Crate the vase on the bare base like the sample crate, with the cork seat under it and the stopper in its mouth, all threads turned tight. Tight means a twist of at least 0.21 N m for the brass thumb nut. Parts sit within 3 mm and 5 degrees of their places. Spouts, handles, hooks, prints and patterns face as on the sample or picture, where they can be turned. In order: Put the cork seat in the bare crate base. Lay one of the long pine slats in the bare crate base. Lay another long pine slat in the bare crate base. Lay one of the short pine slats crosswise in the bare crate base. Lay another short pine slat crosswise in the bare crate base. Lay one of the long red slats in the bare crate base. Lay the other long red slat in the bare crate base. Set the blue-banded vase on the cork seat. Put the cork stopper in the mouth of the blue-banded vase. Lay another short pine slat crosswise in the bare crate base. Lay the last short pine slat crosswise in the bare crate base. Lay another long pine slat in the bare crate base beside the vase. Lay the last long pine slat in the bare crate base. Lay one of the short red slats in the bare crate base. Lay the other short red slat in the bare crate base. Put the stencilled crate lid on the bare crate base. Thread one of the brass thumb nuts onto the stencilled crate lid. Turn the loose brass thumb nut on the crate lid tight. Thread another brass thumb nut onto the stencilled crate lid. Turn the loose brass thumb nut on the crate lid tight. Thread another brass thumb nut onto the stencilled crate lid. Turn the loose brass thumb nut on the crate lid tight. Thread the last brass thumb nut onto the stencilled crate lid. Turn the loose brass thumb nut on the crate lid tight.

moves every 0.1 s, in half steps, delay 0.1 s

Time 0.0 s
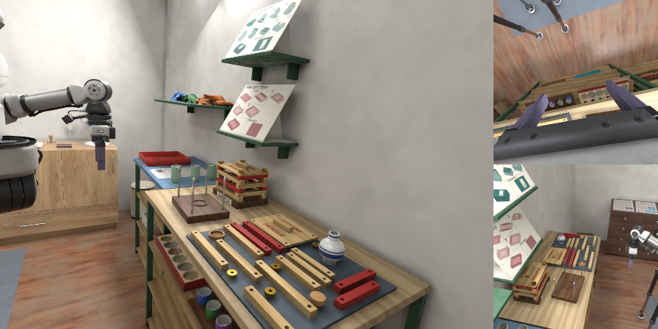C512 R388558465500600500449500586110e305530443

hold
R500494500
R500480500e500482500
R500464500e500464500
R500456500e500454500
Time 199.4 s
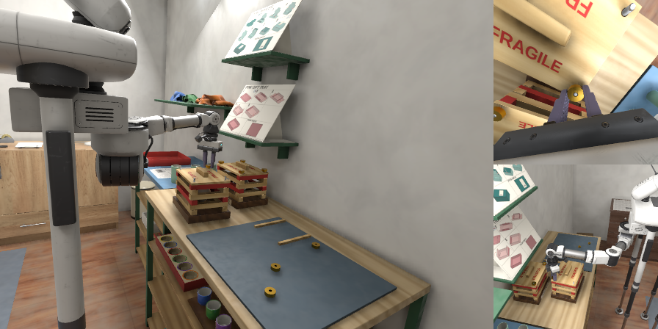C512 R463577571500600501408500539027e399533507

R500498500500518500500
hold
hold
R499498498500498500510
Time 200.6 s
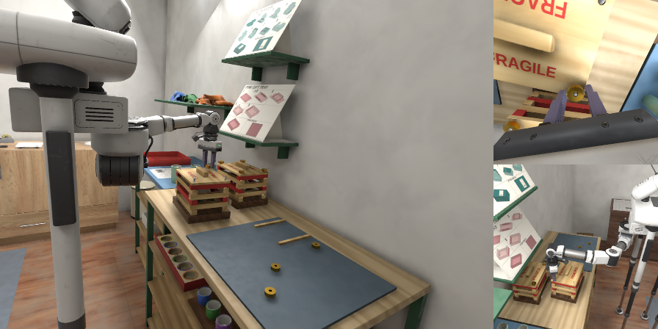C512 R463577571500600501416500554037e399533507

R500500500500416500500
R500500500500396500500
R502500499500386500500
R500500500500384500500
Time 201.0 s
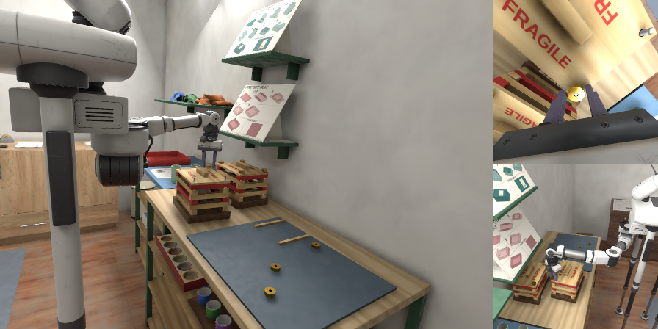C512 R463577571500600501401500483037e399533507

R500500500500384500500
R500500500500384500500
R500500500500384500500
R500500500500384500500
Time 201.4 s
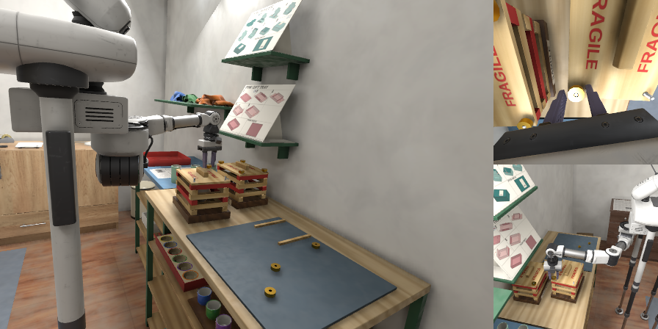C512 R463577571500600500438500422037e399532507

R500500500500382500500
R500500500500382500500
R500500500502384499500
R500500500502384499500
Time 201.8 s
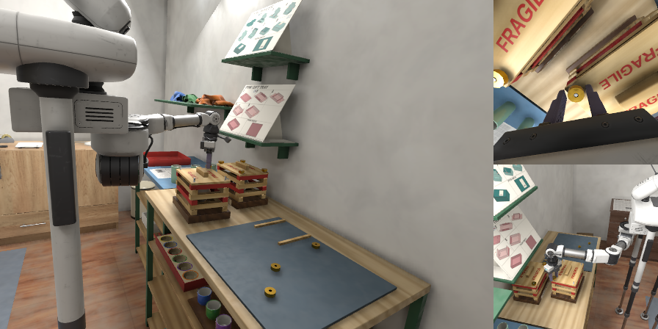C512 R463577571500600500517500401037e399531507

R500500500500384500500
R500500500500384500500
R500500500500384500500
R500500500500384500500
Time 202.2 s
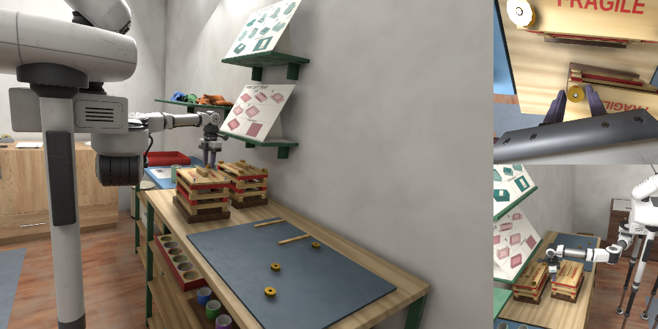C512 R463577571500600501584500446037e399529507

R500500500500384500500
R500500500500384500500
R500500500500384500500
R500500500500384500500
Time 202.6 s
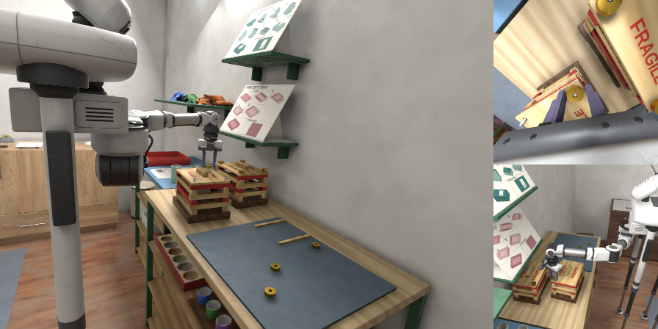C512 R463577571500600500597500525037e399527506

R500500500500384500500
R500500500500384500500
R500500500500384500500
R500500500500386500500
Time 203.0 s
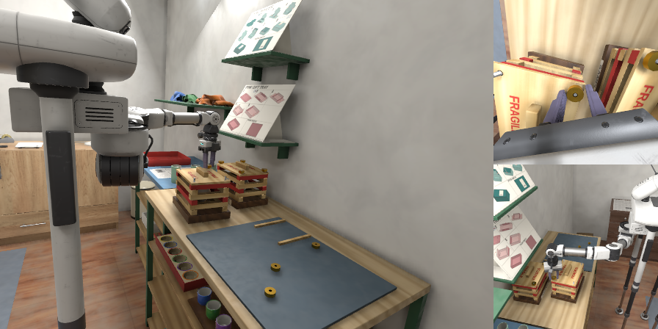C512 R463577571501600500537499593037e400523506

R499500498500402500500
R500500500500424500481e500498500
R500500500500456500500
hold
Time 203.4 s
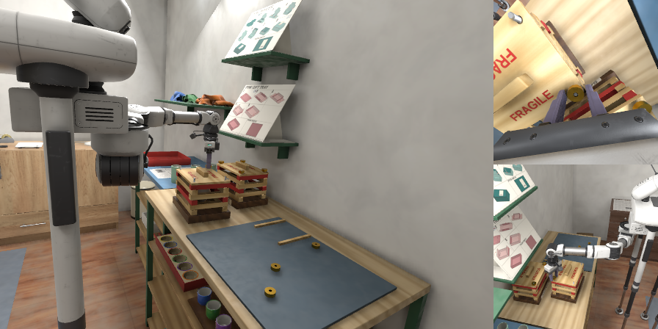C512 R463577571501600500483500598029e400522505

hold
R500500500500504500500
R500500500500528500500
R500500500500556500500
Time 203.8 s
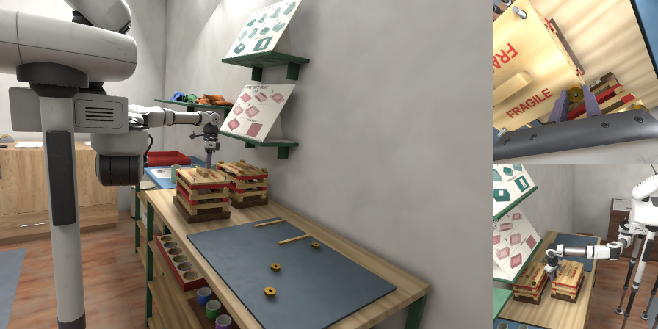C512 R463577571501600501484500599027e400522505

R500500500500586500500
R500500500500606500500
R500500500500616500500
R500500500500618500500
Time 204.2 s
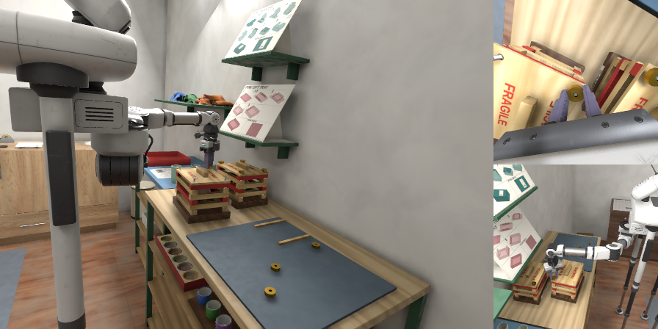C512 R463577571501600500546499589027e399524506

R500500500500618500500
R501500502500618500500
R501500502500618500500
R501500502500616500500
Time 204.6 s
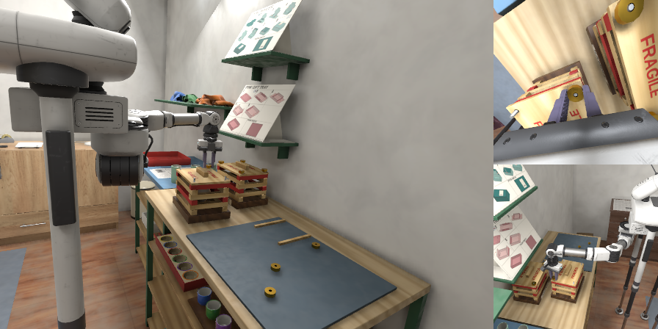C512 R462578571500600500597500524027e399526506

R501500502500616500500
R501500502500618500500
R501500502500618500500
R503500501500618500500
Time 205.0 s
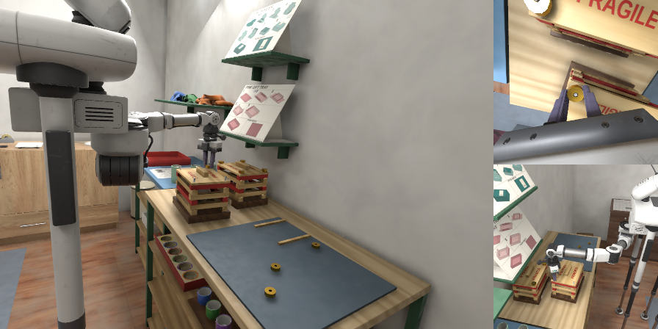C512 R462578571500600500577500436027e399529507

R503500501500618500500
R503498501500618500500
R503498501500618500500
R503498501500618500500
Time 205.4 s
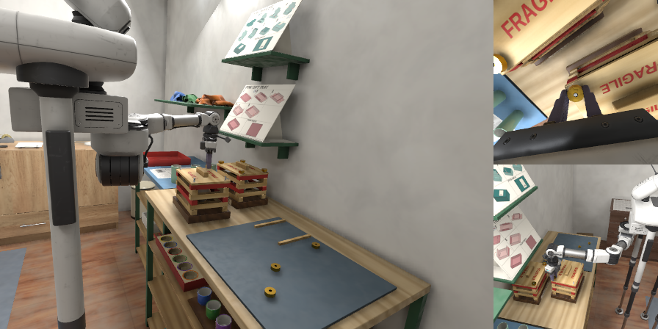C512 R462578571500600500514500401027e399530507

R503498501500618500500
R503498501500618500500
R503498501500618500500
R502498499500618500500
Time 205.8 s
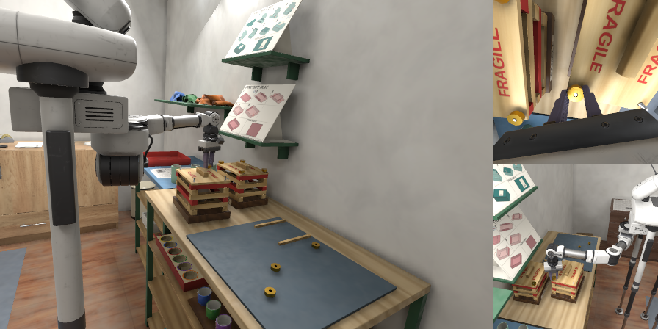C512 R462578571500600501428501431027e399532507

R502498499500618500500
R502498499500618500500
R502498499500616500500
R502498499500614500500
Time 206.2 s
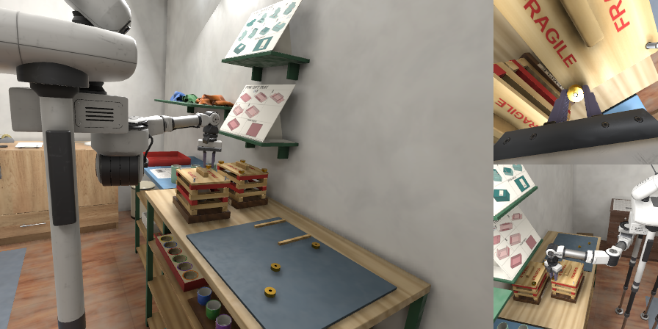C512 R462578571500600501400500498027e399532507

R502498499500600500500
R502498499500578500500
R502498499500544500500
hold
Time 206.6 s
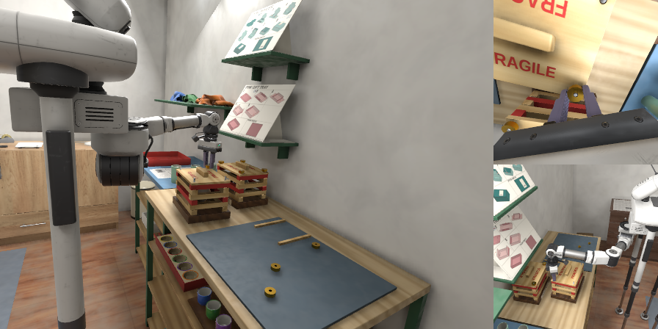C512 R463578571500600501420500559027e399533507

hold
R500498500500500500500
hold
R500498500500500500510
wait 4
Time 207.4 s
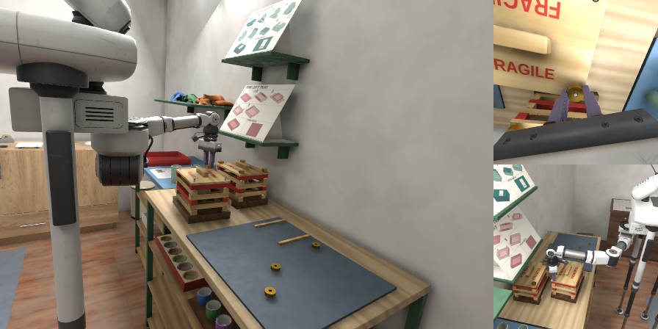C512 R463578571501600501420500560027e399533507

hold
R500502500500496500500
R500502500500472500500
R500500500500444500500
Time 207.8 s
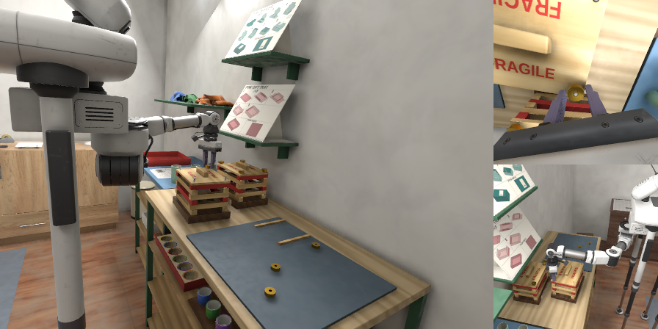C512 R463578571501600501419500558037e399533507

R500500500500414500500e500504500
R500500500500396500500
R500500500500386500500
R500500500500384500500
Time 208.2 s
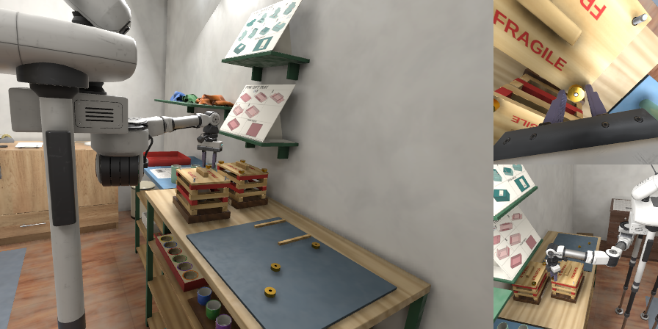C512 R463578571500600501400500499037e399533507

R500500500500384500500
R500500500499384498500
R500500500499384498500
R499500498500382500500
